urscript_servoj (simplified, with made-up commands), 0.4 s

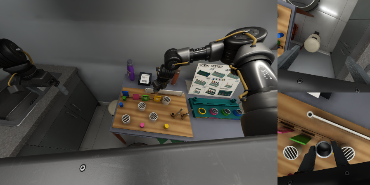R joints 95 25 -116 104 -60 -9 -37, 533 -175 152, 16 7 -98, 40 -92 0, 38. L joints 135 56 -130 125 -76 19 150, 415 394 337, 0 0 -100, 4 100 0, 110. Torso joints 885. Base. Camera 122 -6 711, 57 -4 -82, -8 -100 0
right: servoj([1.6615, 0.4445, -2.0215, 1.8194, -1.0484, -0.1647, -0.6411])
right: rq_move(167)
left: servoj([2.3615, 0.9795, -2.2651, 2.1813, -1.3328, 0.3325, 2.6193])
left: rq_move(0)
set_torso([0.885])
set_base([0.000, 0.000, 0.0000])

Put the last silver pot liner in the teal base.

right: servoj([1.6791, 0.7426, -2.0603, 2.0115, -1.0366, -0.2300, -0.7743])
right: rq_move(255)
left: servoj([2.3621, 0.9790, -2.2648, 2.1828, -1.3332, 0.3321, 2.6210])
set_base([0.000, 0.000, -0.0001])
